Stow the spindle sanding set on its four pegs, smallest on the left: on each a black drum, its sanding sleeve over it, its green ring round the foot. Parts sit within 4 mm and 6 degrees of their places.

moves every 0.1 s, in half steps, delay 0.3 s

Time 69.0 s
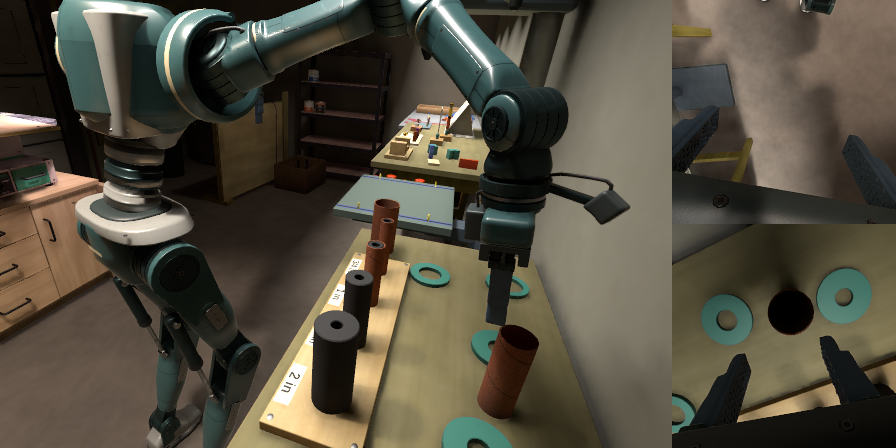C525 R556566335512599494453500412062e521480399 L434544515500600500420500560110e374497559

hold
R501500502
R503504501500500500497
R503516501
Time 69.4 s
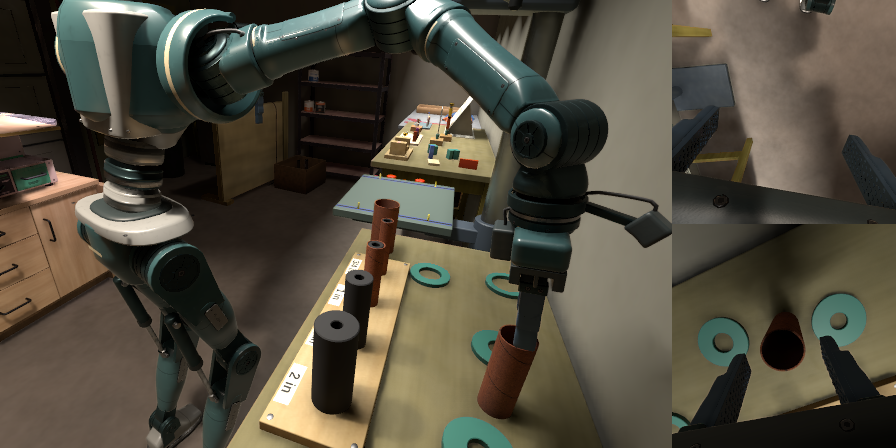C525 R559568331512599494453500412062e521483396 L434544515500600500420500559110e374497559

R501530504500500500497
R501542502
R500548500500500500497
R500542500
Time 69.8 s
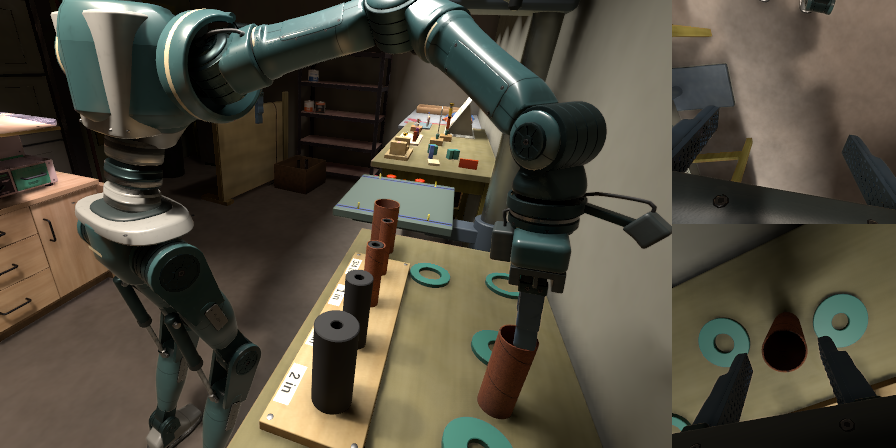C525 R559570331513599494453500412056e522484396 L434544515500600500420500560110e374497559

R500530500
R501514502
R500506500
hold
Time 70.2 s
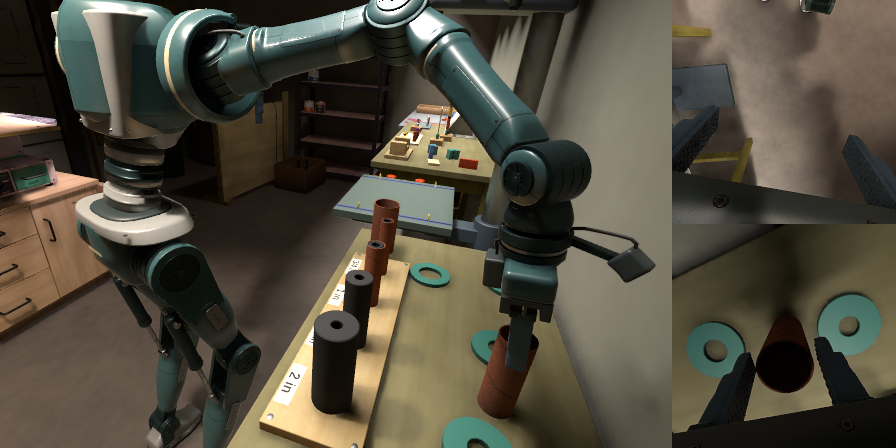C525 R559579332512599494453500412053e522488393 L434544515500600500420500560110e374497559

hold
R500500500500500500497
R500500500500500500496
R500500500500500500497
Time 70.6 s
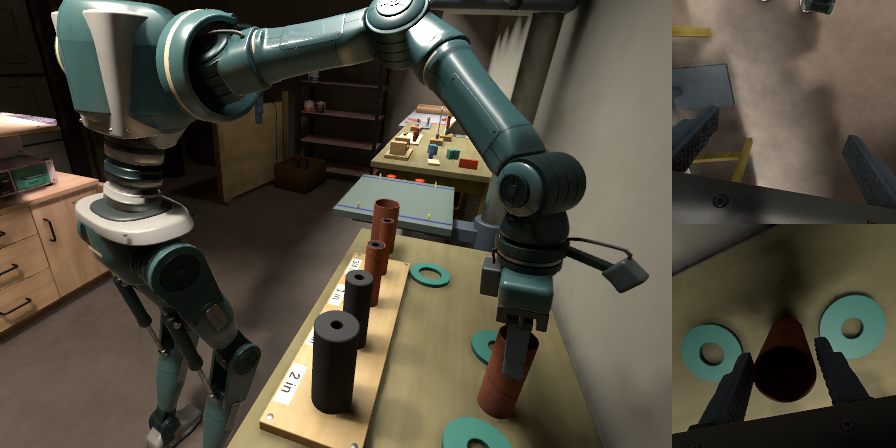C525 R559580332513599494453500412053e522488393 L434544515500600500420500560110e374497559

hold
R500500500500500500497
hold
R500500500500500500497
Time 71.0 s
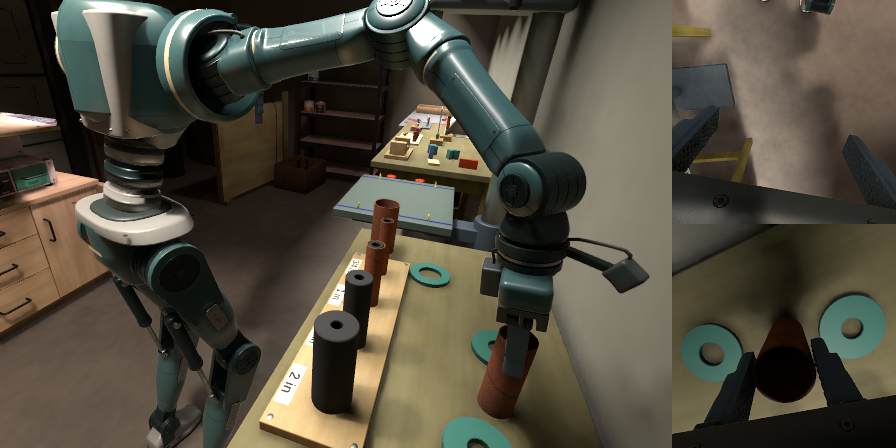C525 R559580332513599494453500412047e522488393 L434544515500600500420500560110e374497559

hold
R501496502
R501478502
R498456501
R489434505
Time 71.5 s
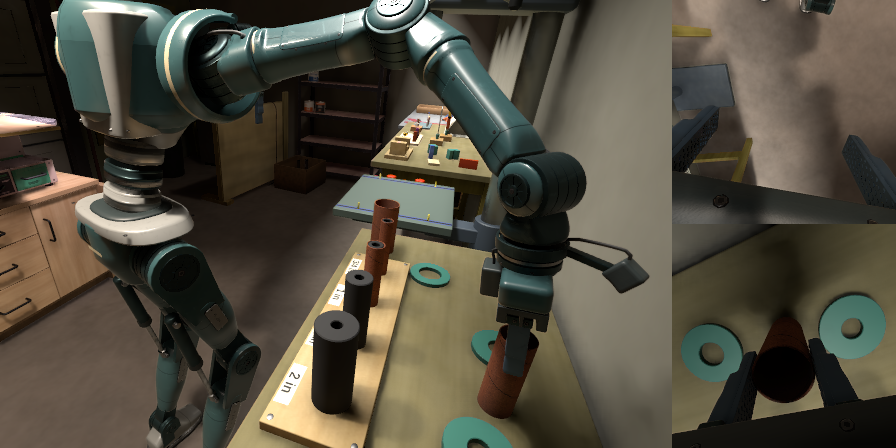C525 R559580332513599494453500412044e522488393 L434544515500600500420500560110e374497559

R474420512
R455422522
R436432530
R425442534
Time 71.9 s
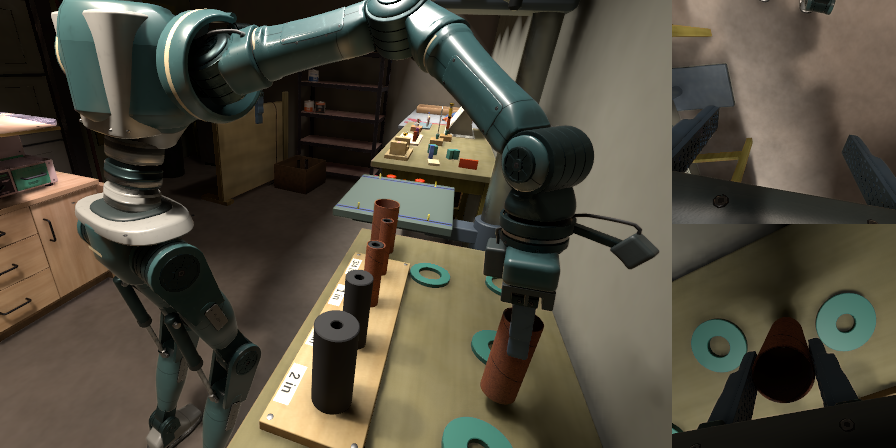C525 R558572332513599494453500412043e522484396 L434544515499600500420500560110e374497559

R421450535
R419454538
R418452538
R418452538
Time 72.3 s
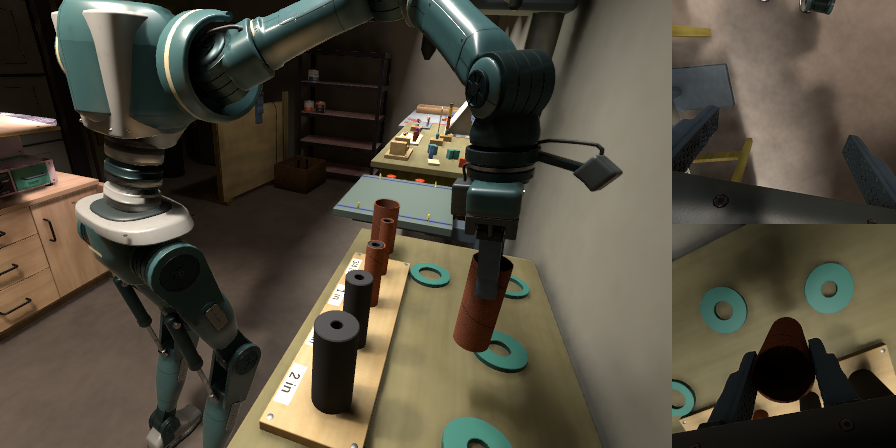C525 R544555339513599493453500412043e517467410 L434544515499600500420500560110e374497559

R419454538
R419464538
R425478536
R447506525
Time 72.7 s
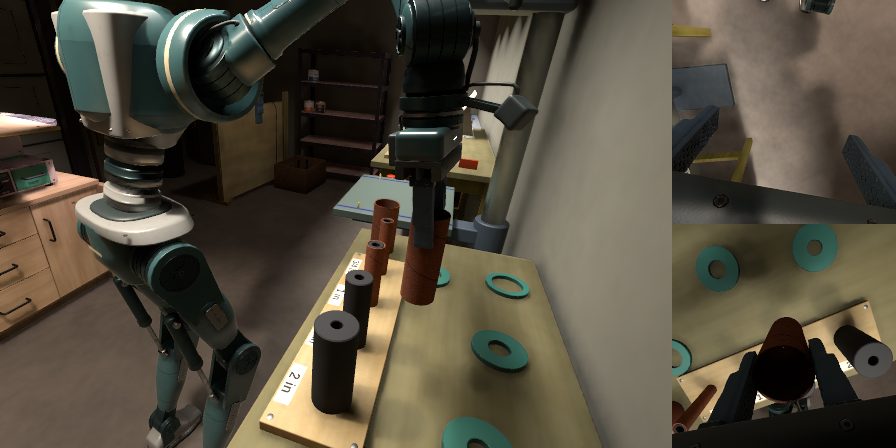C525 R526545347513599493453500412043e510457420 L434544515499600500420500560110e374497559

R472528511
R490526503
hold
hold
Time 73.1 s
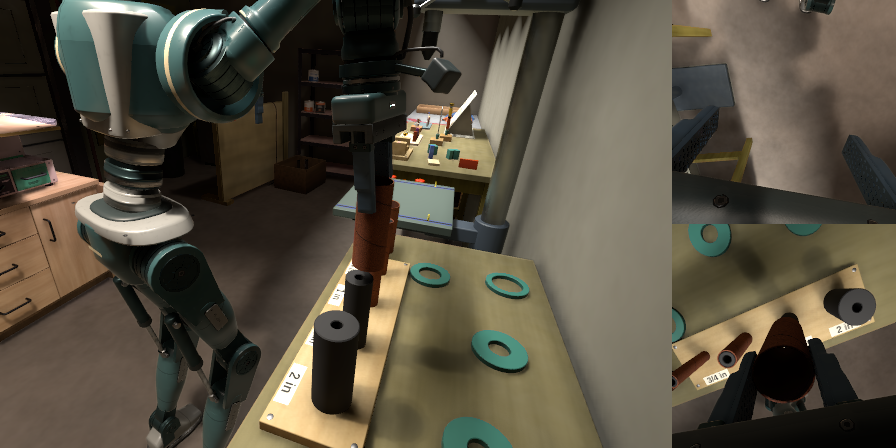C525 R513542354513599493453500411043e506453424 L434544515500600500420500560110e374497559

hold
R502502499
R502506499
R500508500
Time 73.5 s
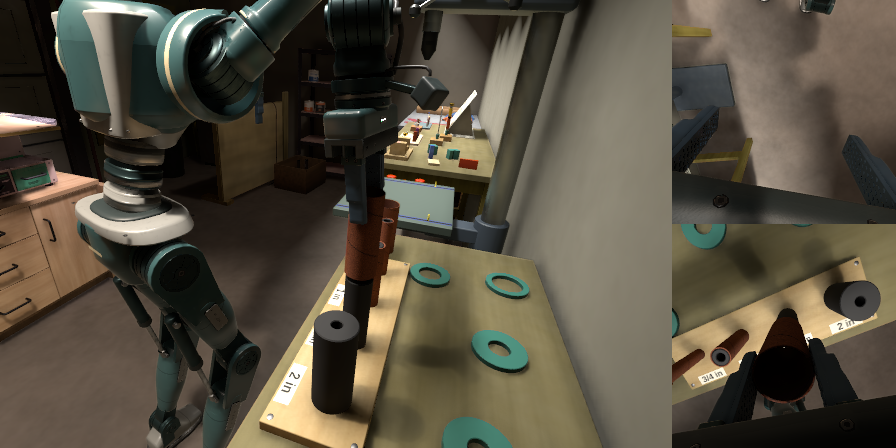C525 R512544354512599493453500412043e507453423 L434544515500600500420500560110e374497559

R500510500
R500514500
R500520500
R500522500
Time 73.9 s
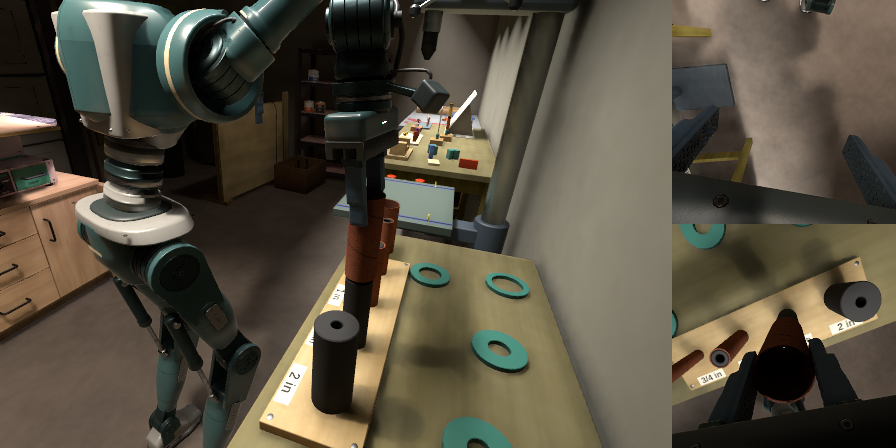C525 R512546354512599493453500411043e507454423 L434544515500600500420500560110e374497559

R500520500
R500516500500500500507
hold
R500502500
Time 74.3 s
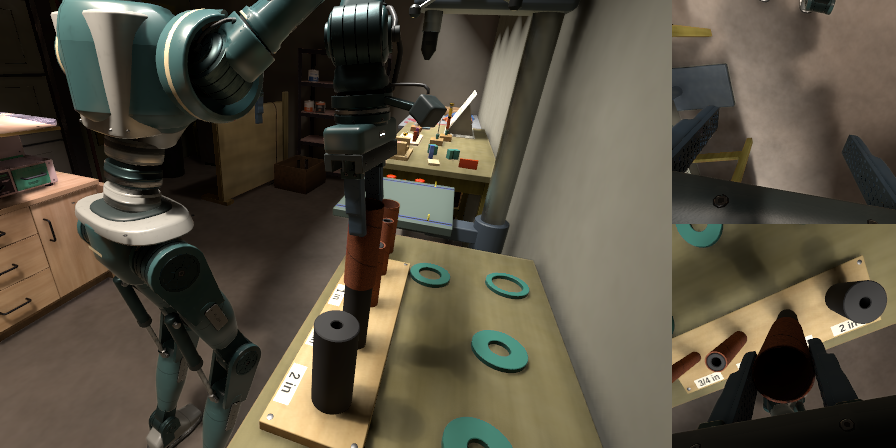C525 R512549354512599493453500412044e508454421 L434544515500600500420500560110e374497559

hold
R502478499
R508444498
R510432497
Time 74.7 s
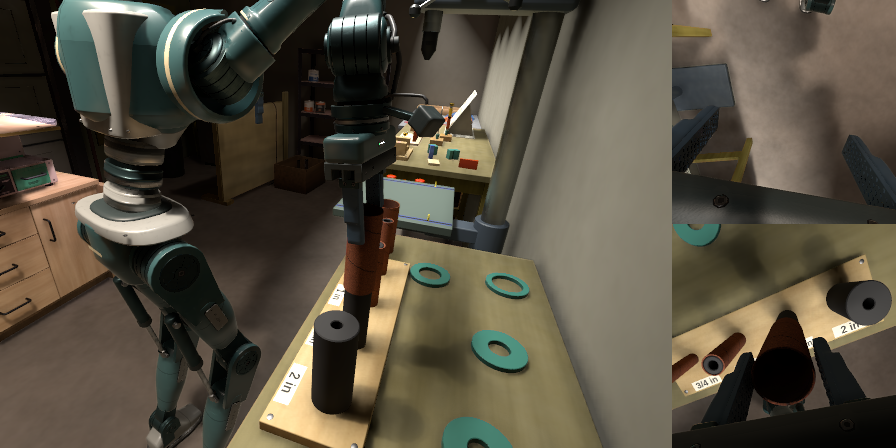C525 R512551354512599493453500412051e508455420 L434544515499600500420500560110e374497559

R506448498
R501474497500500500497
R499492498500500500496
R500502500500500500497
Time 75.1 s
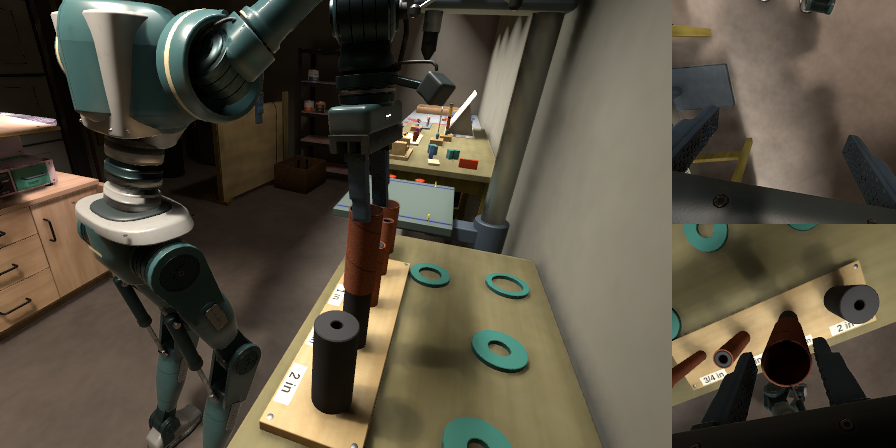C525 R514540353512599493453500411051e506453425 L434544515500600500420500560110e374497559

hold
R500502500500500500497
R500500500
R500500500500500500497
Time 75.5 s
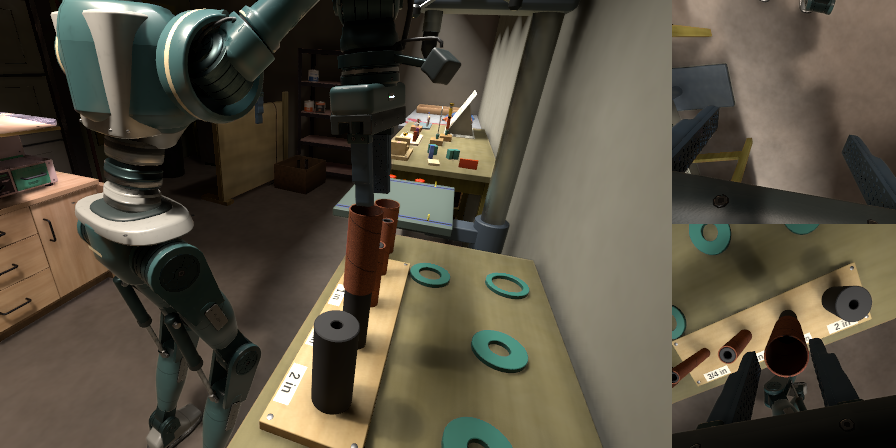C525 R514539353512599493453500411044e506453426 L434544515500600500420500560110e374497559

hold
R500500500500500500497
hold
R500500500500500500497
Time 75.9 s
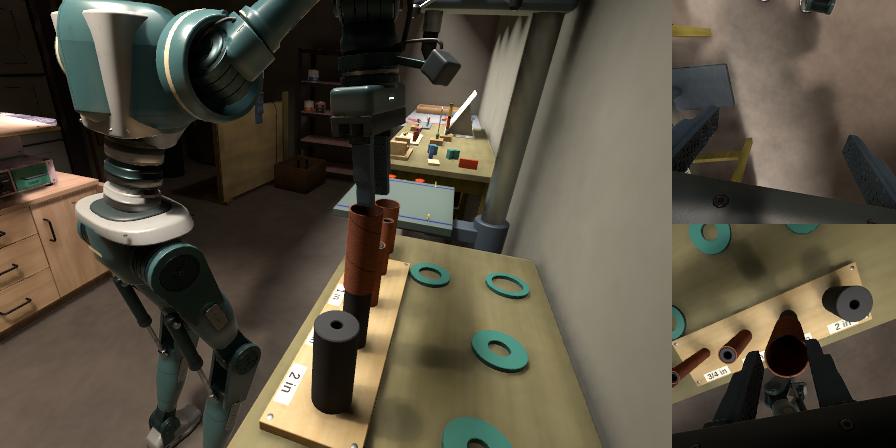C525 R514539353512599493453500411038e506453426 L434544515500600500420500560110e374497559

hold
R500510500
R499530498
R499550498
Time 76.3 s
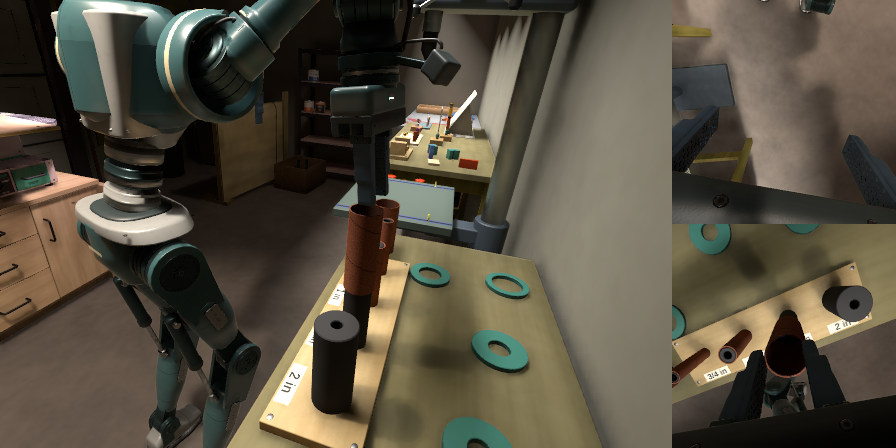C525 R514539353512599493453500411032e506453426 L434544515500600500420500560110e374497559

R502562499
R502570499
R500576500
R500576500
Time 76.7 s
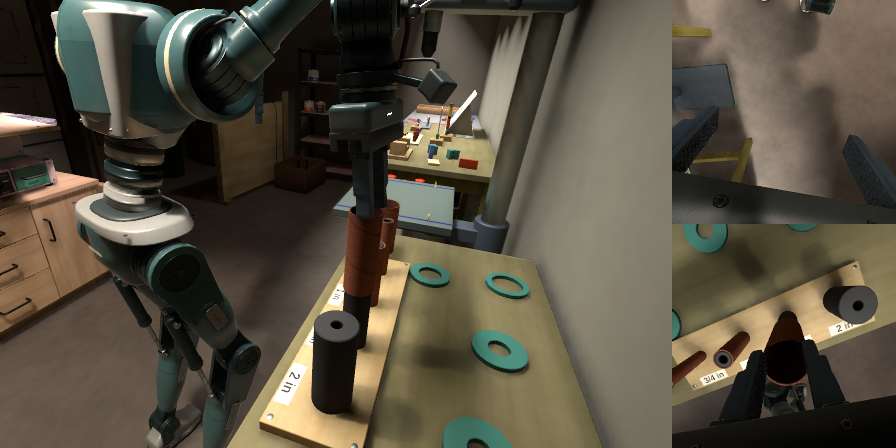C525 R514546353512599493453500411033e508455421 L434544515500600500420500560110e374497559

R502576499
R502568499
R501558497
R501540497499500498500
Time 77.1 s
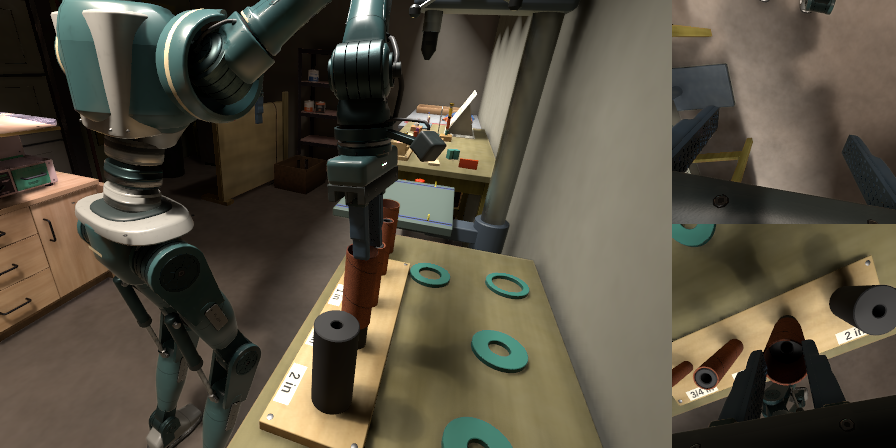C525 R513561353512599493453500412033e511458413 L434544515500600500420500560110e374497559

R500530500
hold
hold
hold
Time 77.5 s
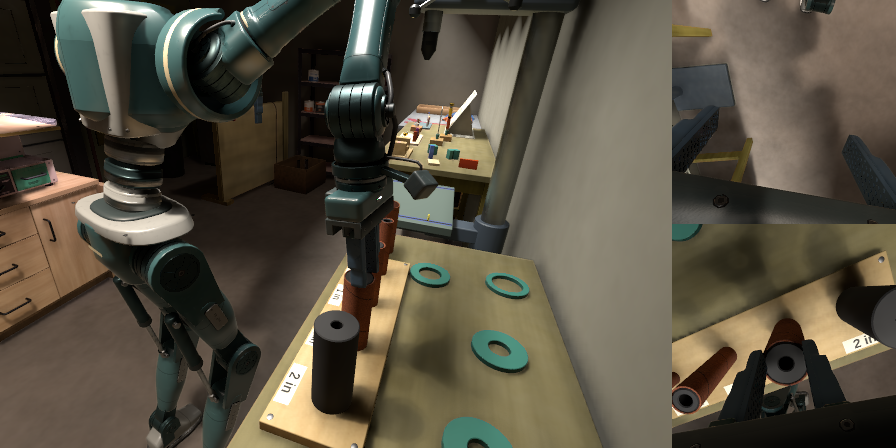C525 R513568353513599493453500411033e512460409 L434544516500600499420500559110e374497559

R502504499
R503480503501498502503
R507470523500488500500
R510472547498476501503
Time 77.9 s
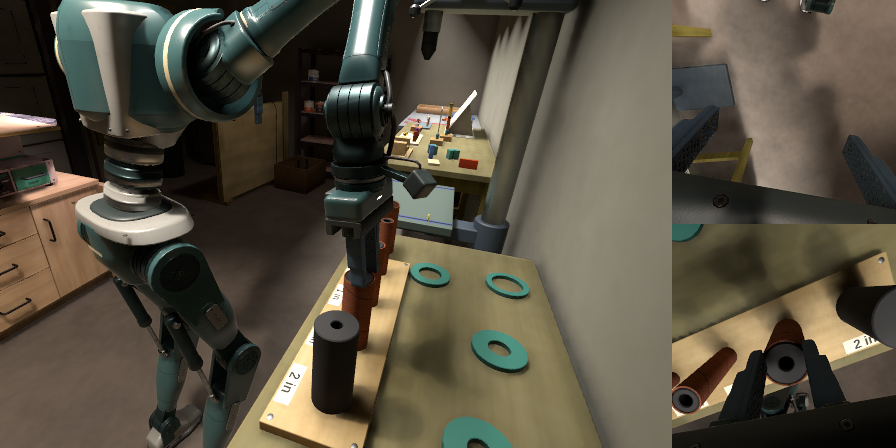C525 R513568353513599493453500412033e512460409 L434544516500600500420500559110e374498559

R513486563500466500500
R516498566500462500504
R519502567500462500500
R517500570500462500504
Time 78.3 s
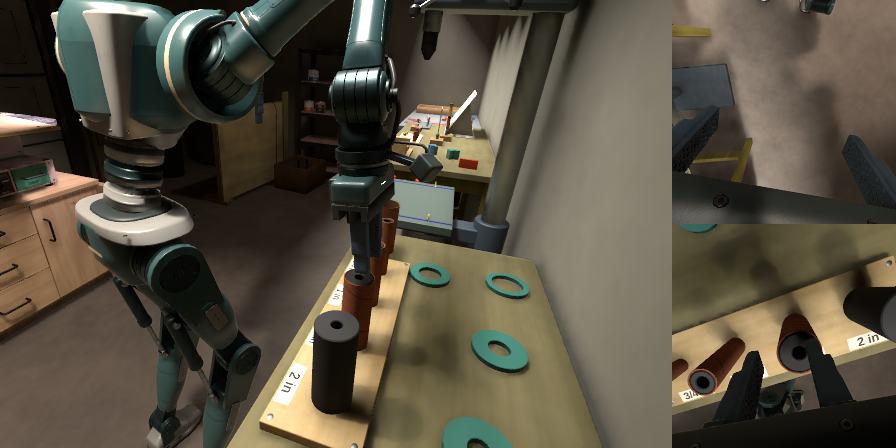C525 R515563360513599494465499406039e509455418 L434544515500600500420500559110e374497559

R516498571500462500500
R517500568500464500504
R517502568500464500500
R517500570502462499504
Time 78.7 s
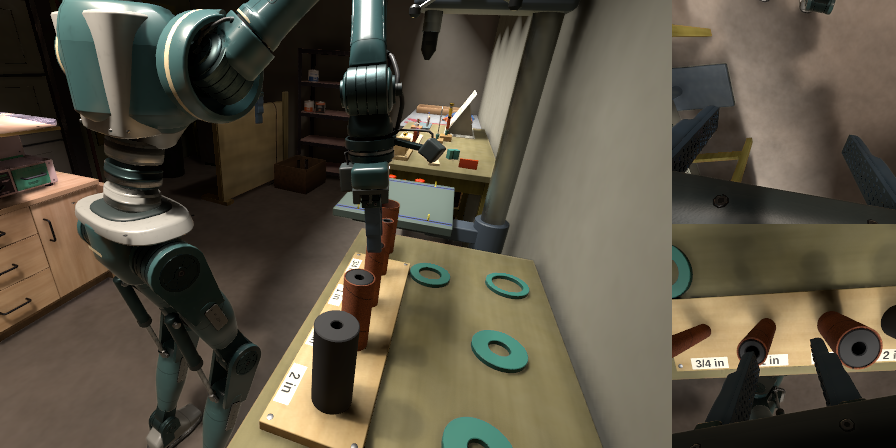C525 R519563375514599498493499400047e504451426 L434544515499600500420500560110e374497559

R516500571502462499500
R515500569500462500504
R517500568500462500500
R517500568501462502504
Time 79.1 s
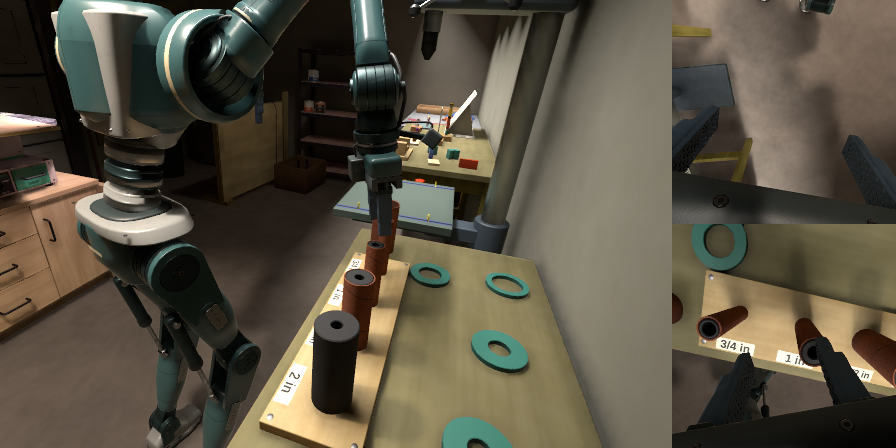C525 R522563390514599502521499402055e499448433 L434544515499600500420500560110e374497559

R516500571501462502500
R515500569500464500504
R516500564502464499500
R514502558502462499504
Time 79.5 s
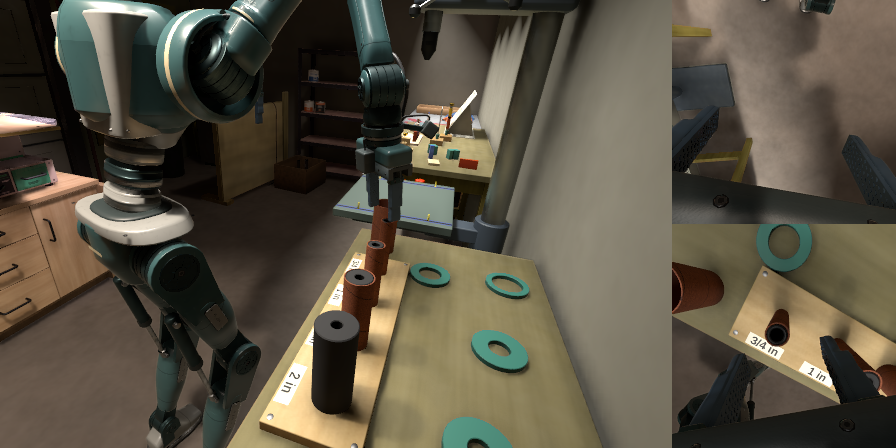C525 R526563405512599506548499412063e495448441 L434544515499600500420500560110e374497559

R512502551500462500500
R509502543500462500504
R506502534500464500500
R507502529500468500500
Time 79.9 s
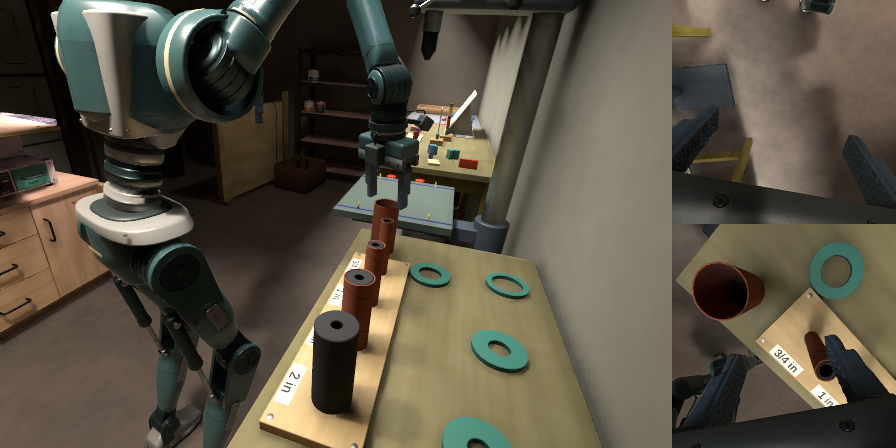C525 R529563418510599509571500429071e492448445 L434544515499600500420500560110e374497559

R507504537500476500500
R511510549502486499500
R513520548
R510526539
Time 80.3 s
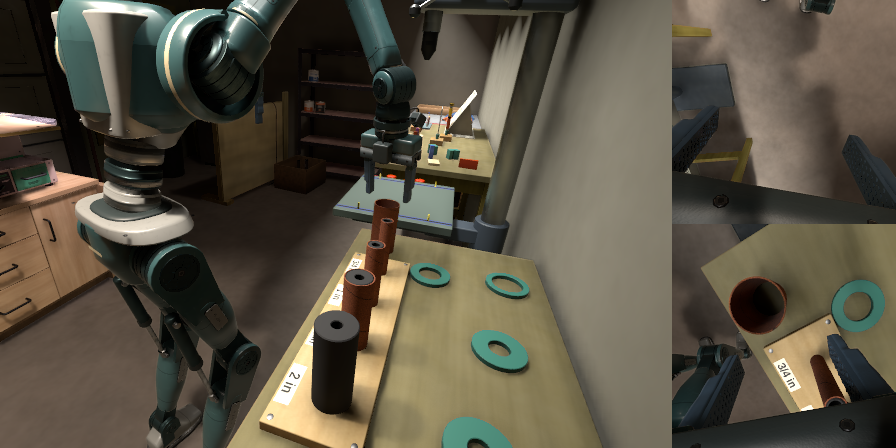C525 R530564426507599511586499449075e491448447 L434544515500600500420500560110e374497559

R505518522500500500500
hold
hold
hold
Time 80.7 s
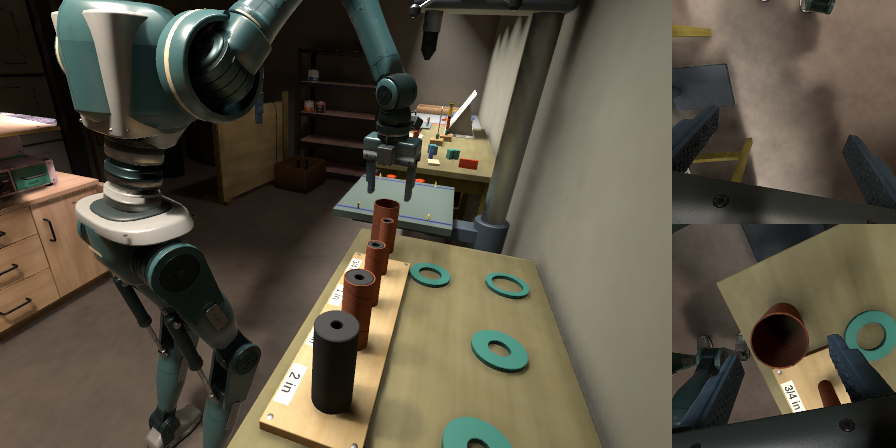C525 R533568435507599512588499453075e493451451 L434544515499600500420500560110e374497559

hold
R500514500
R501528502500500500497
R501542502
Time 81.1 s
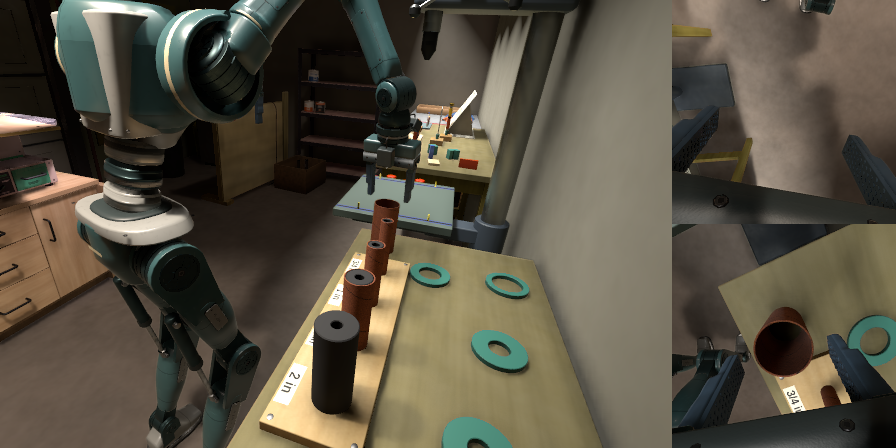C525 R533568436507599512588499453075e493451451 L434544515500600500420500560110e374497559

R501546502
R500538500500500500497
R500526500
R500514500500500500497
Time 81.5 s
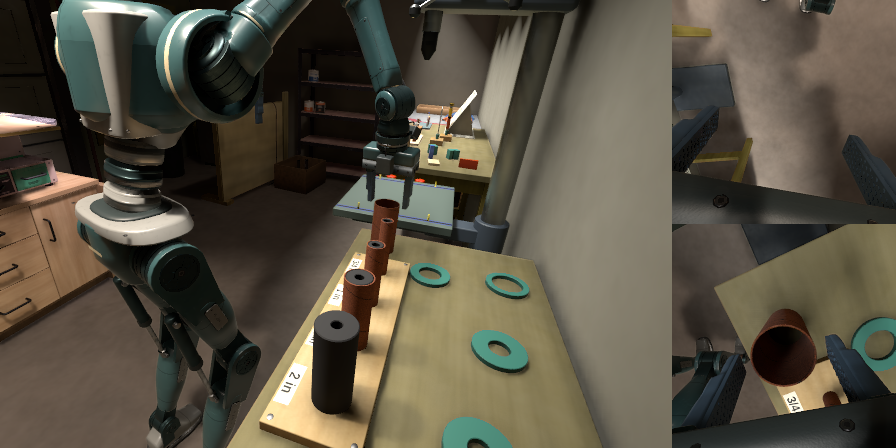C525 R532575436507599512588500453072e499455448 L434544515500600500420500560110e374497559

R500506500
R500502500
hold
hold
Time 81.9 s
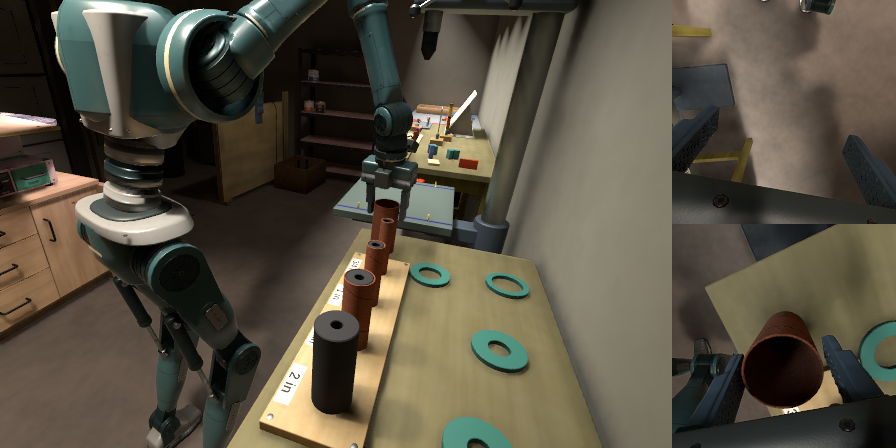C525 R533580436507599512588500453066e502457446 L434544515500600500420500560110e374497559

R500500500500500500497
R500500500500500500496
R500500500500500500497
hold
